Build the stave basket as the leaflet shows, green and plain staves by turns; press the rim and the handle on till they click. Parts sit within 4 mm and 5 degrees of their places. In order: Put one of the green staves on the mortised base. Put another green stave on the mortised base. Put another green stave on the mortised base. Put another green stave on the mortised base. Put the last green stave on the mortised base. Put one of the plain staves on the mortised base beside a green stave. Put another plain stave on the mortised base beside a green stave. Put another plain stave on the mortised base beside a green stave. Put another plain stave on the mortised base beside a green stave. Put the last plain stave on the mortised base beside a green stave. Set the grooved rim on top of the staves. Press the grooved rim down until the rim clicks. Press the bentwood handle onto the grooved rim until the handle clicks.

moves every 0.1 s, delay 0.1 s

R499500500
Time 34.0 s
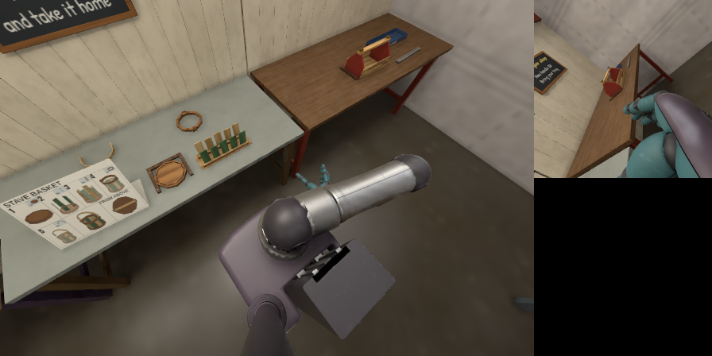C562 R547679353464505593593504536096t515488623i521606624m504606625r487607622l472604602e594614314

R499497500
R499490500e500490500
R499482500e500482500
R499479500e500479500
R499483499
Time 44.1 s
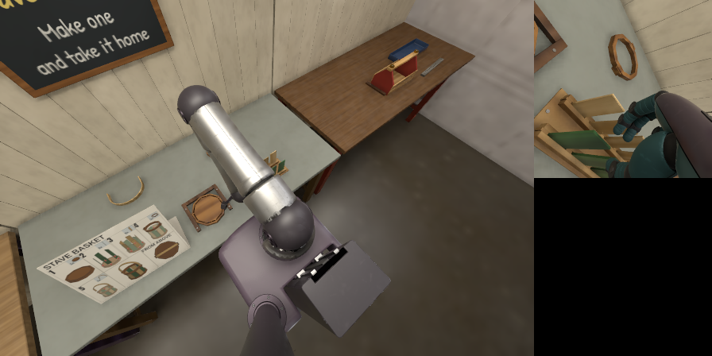C562 R475719359534591526439500579028t515525624i524568625m506568625r490540566l479539559e461587345

hold
R501500499
hold
R500505499
R500511500
R500518500
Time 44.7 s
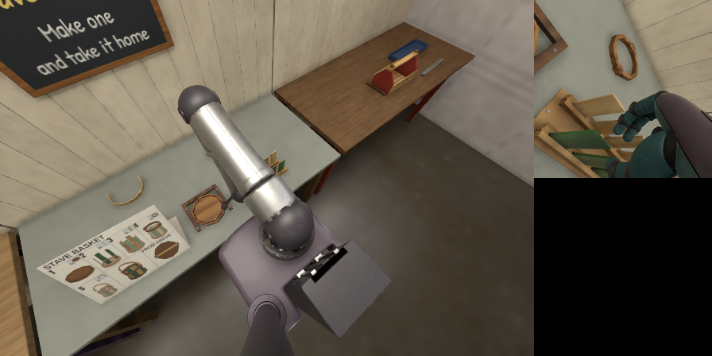C562 R475719358533591526439500579028t515525624i524568625m506568625r490540566l478539559e461587345

R499521500
R499521500
R499519499
R500513499
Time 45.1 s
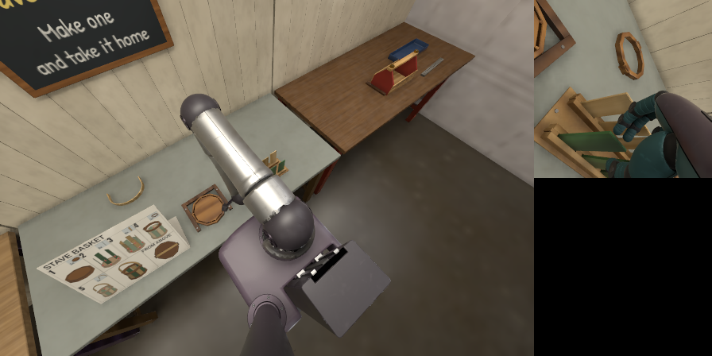C562 R475727359534591526439500579028t515525624i524568625m506568625r490540566l479539559e459596346

hold
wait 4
R502499500
hold
hold
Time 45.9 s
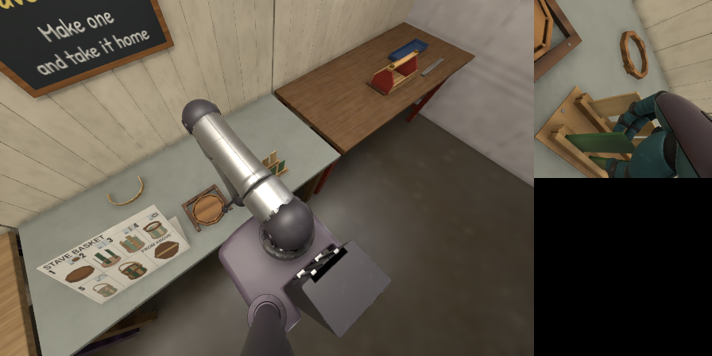C562 R475729358534591526439500579028t515525624i524568625m506568625r490540566l479539559e459598346

hold
Rt501513500i498491500m498489500
Rt501514500m498489501
Ri498491500m499489500
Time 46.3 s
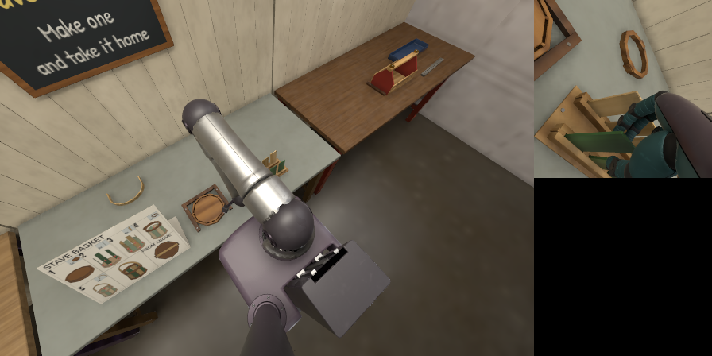C562 R475729359533591526439500579017t516531625i522564626m505562626r490540566l479539559e459598346

Ri499493500
Rm500497499
hold
Rt499502499m500497498
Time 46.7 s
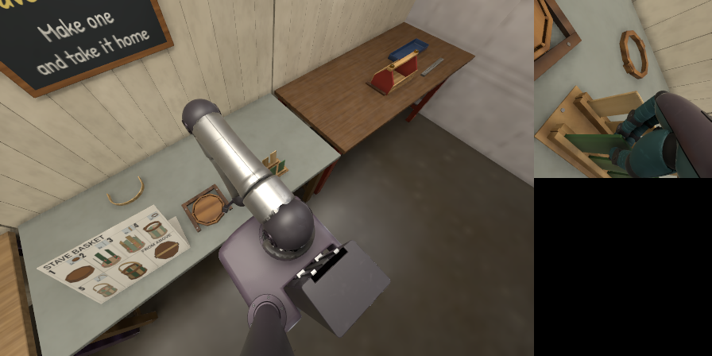C562 R475729359533591526439500579002t516538625i521556626m504555626r490540566l479539559e459598346

Rt499503499i500497499m500496498
Rt499504499
Rt499505498i500496498
hold
Rt498507498i499496498
Rm500498499
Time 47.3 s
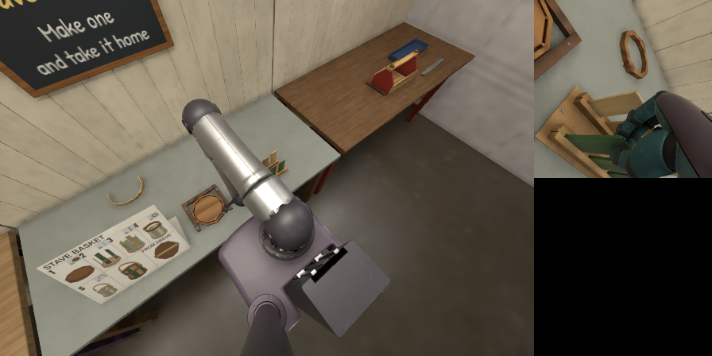C562 R475729359533591526439500579001t515538624i521554625m504554625r490540566l479539559e459598346

R502497500t499508498i499497499
R502487499
R501475499
R496464497500496500500
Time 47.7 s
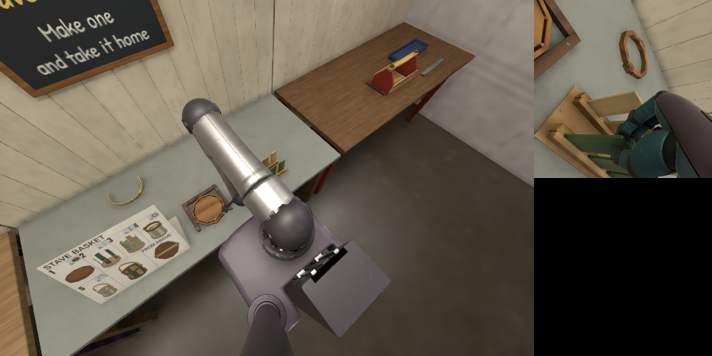C562 R475727359533591526439500579000t514539624i520555625m504554625r490540566l479539559e460594346

R488460494501491500500
R472470489501485501500
R455485483501481501500
R444496480500478501500
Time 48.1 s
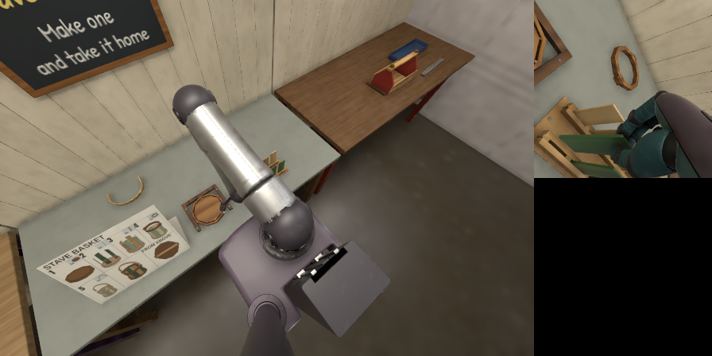C562 R470716357531591529432499573000t514539624i520555625m504554625r490540566l479539559e459584341

R441499479500477501500e483496480
R441499479500477502500
R441500479501477502500
R441500479501477502500
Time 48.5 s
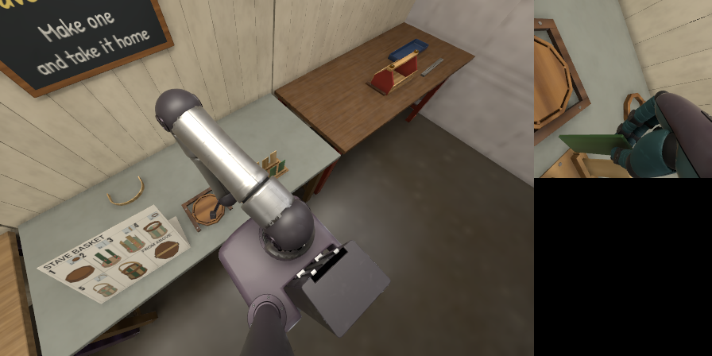C562 R446715349519591538412498548000t514539624i520555625m504554625r490540566l479539559e451581332

R441500479500477502500
R442499479500477502500
R443500480500478502500
R445504481501478502500
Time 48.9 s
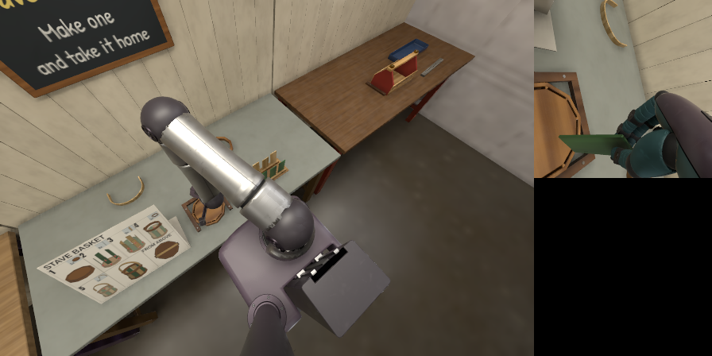C562 R424715342506591542402496522000t514539624i520555625m504554625r490540566l479539559e447580325

R450509482500479502500
R467517488500483501500
R485522494500489501500
R498518498
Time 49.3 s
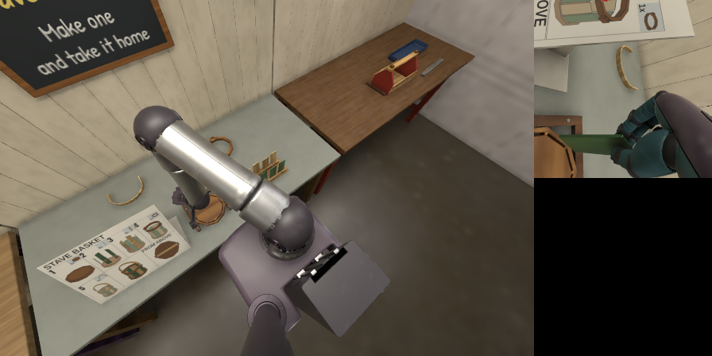C562 R408718337495590542400495500000t514539624i520555625m504554625r490540566l479539559e444584324

R502509500
hold
hold
hold
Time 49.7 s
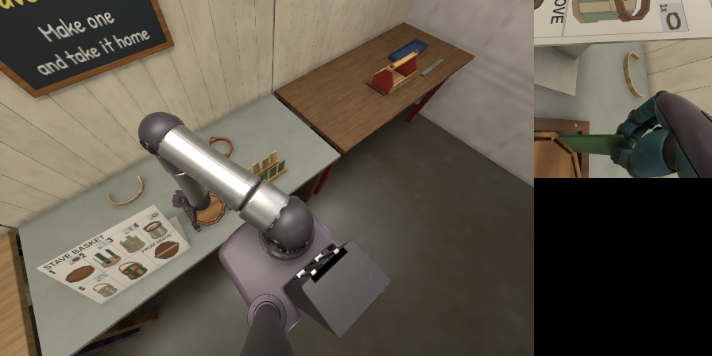C562 R407723336493590542400494495000t514539624i520555625m504554625r490540566l479539559e443589325

R499503501501499497500
R497506502501498494500
R498506501501498495500
R499504500
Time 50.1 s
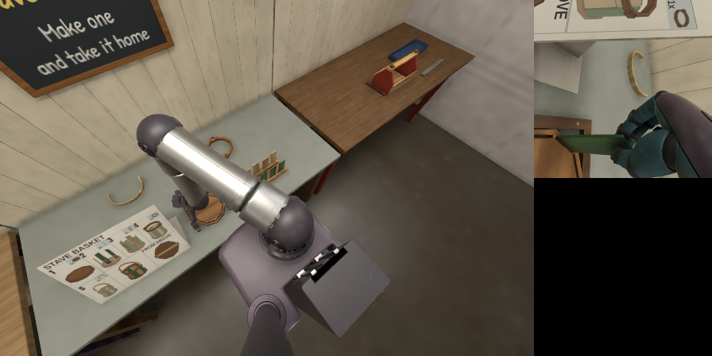C562 R406725337497590543400499493000t514539624i520555625m504554625r490540566l479539559e442589323

R501503500
R502504500
R502506500
R501507500
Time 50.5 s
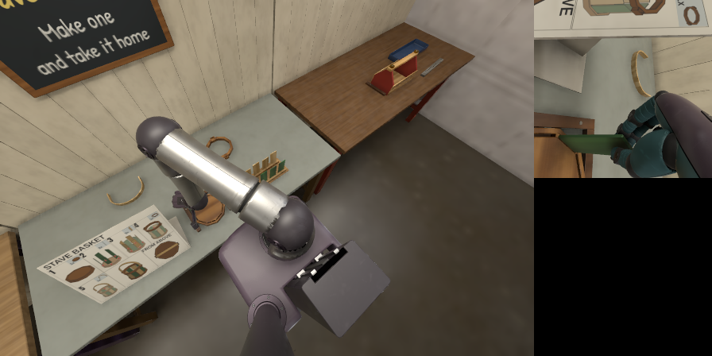C562 R406726337497590543400500493000t514539624i520555625m504554625r490540566l479539559e442590323

R501508500e499511503
R501508500e500509504
R502506500
hold
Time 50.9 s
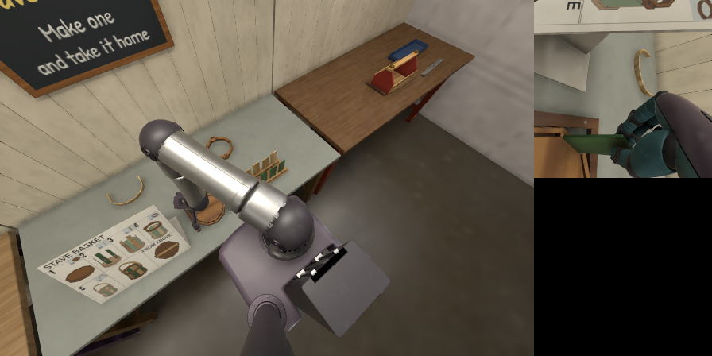C562 R406730337497590543400500493000t514539624i520555625m504554625r490540566l479539559e441594324

hold
Rt499500500i501500500m501500500
R501498500t499500500i501500500m501500500
R501488500t500499500i500501500m500501500
R502476500500501500500t501498500i499503500m499503500
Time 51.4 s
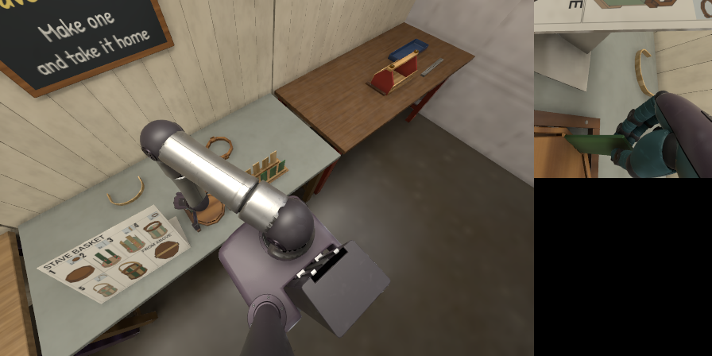C562 R406729337497590543400500493003t513538625i521556625m504555625r490540566l479539559e442593324

R506463501500503500500t501496500i499505500m499505500
R513458504500506500500t501487500i500512500m500512500
R528468511500510500500i502510500m501510500
R543482517500515500500t500492500i503506500m502507500
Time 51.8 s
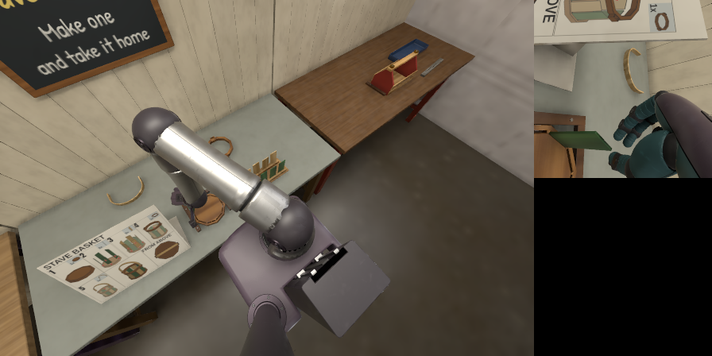C562 R409717338499590543400500498019t515530625i520564625m504564625r490540566l479539559e444583323

R554494521500518500500
R557497523500520500500
R558499523500520500500i501501500m501500500
R558499522500520500500e514503520
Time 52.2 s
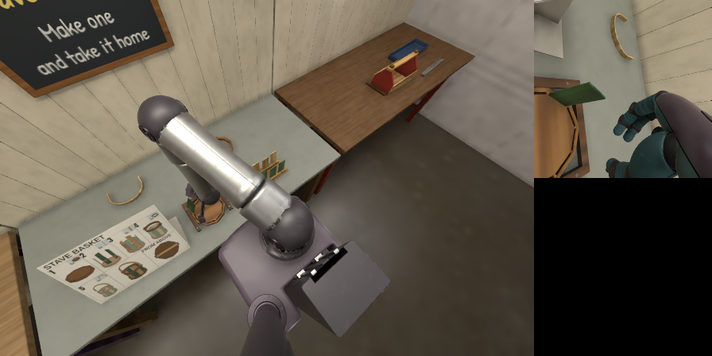C562 R430714346509590542403500523028t514525625i523568625m506568625r490540566l479539559e449579328

R558500522501519499500e516504523
R558500523500519499500e517504522
R558500523500519500500e518504522
R558499523500520500500e520504522
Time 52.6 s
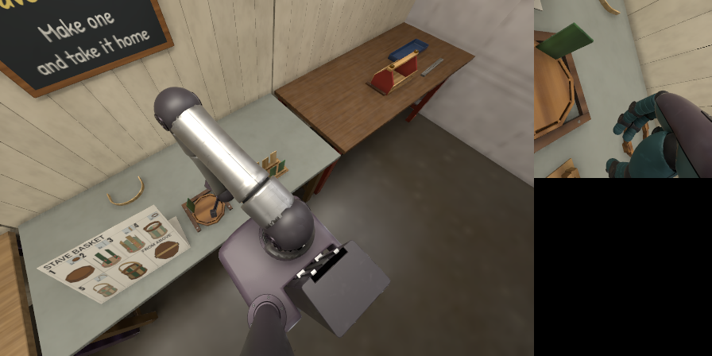C562 R451714354519590538411500545028t514525625i524569625m506568625r490540566l479539559e455580336

R558499522500520500500
R558499522500520500500
R558500522500519500500
R556502522500519500500
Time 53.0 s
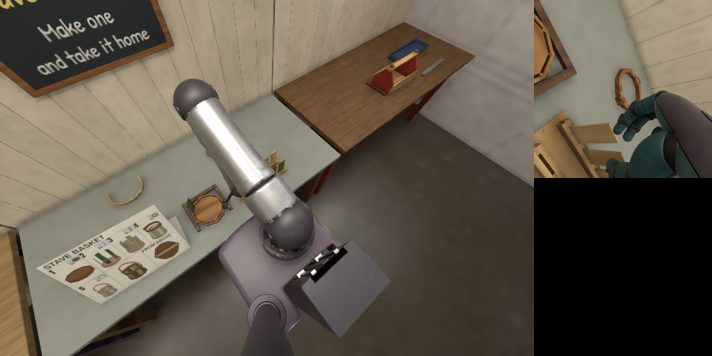C562 R469714361527590533423500564028t514525625i524569625m506568625r490540566l479539559e461581342

R548511519500516500500
R536522515500513499500
R521531508501508499500
R509533503501505500500
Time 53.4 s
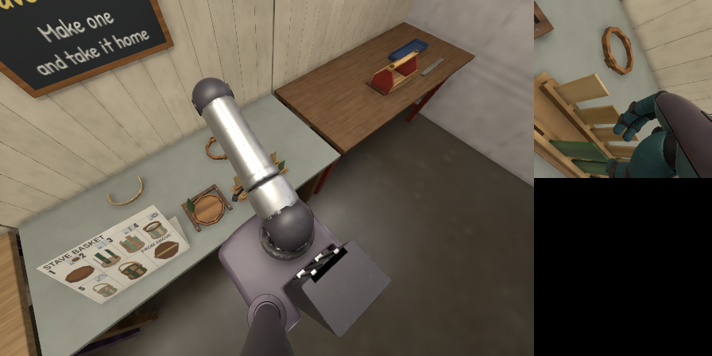C562 R485719368533590527436500577028t514525625i524569625m506568625r490540566l479539559e469586350

R503528500
R501521499500501500500
R501512499
hold
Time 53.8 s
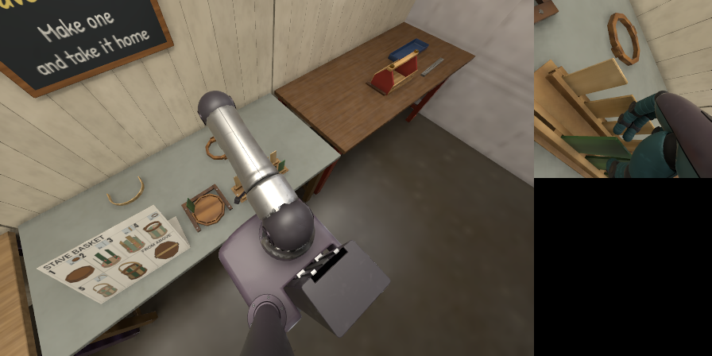C562 R486729368534590526439500579028t514525625i524569625m506568625r490540566l479539559e469597353

hold
hold
Rt501509500i497494500m498493500
Rt502514500i498491501m497489501
Ri498491500m498489500
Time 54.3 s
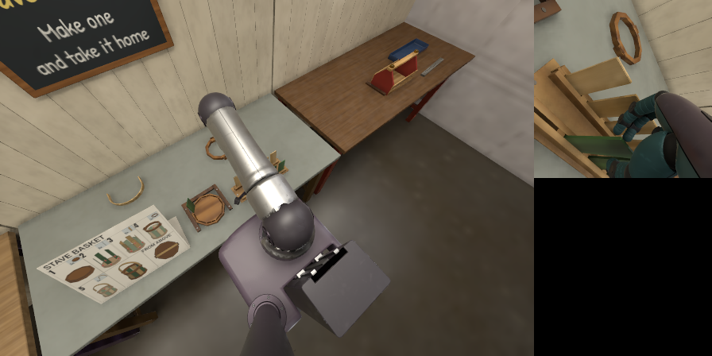C562 R486730368534590526439500579021t515529625i522566626m505564626r490540566l479539559e468598353

Ri499490499m500492499
hold
Ri500496500
Rt499502499m500498500
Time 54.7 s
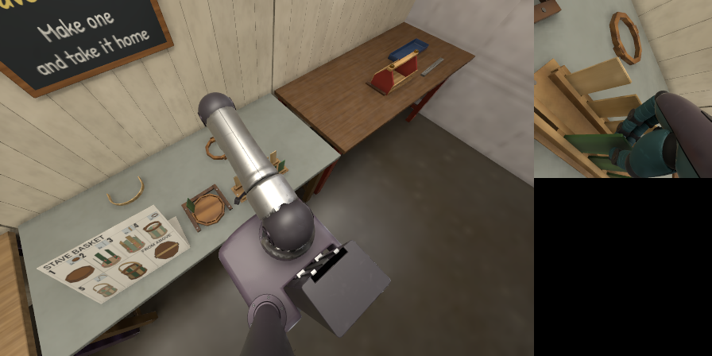C562 R486730368534590526439500579002t516538625i521555625m504555625r490540566l479539559e468598353

Rt499503499i500498500
Rt498504498i500497499m499497500
Rt498505498m499497499
Rt499506497i500497498
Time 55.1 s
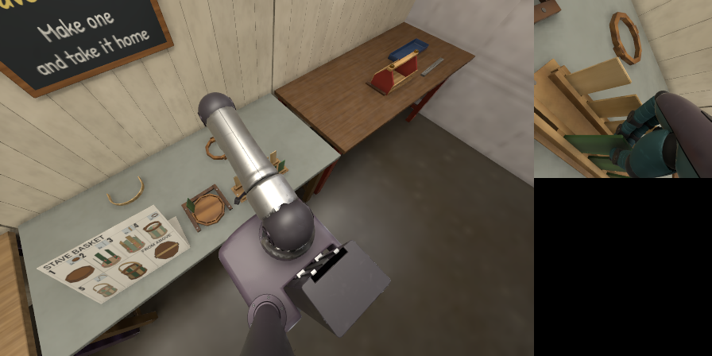C562 R486730368534590526439500579001t515538624i521554626m503554626r490540566l479539559e468598353

Rt499507498m501498498
hold
R501498499
R501488499
R501475499
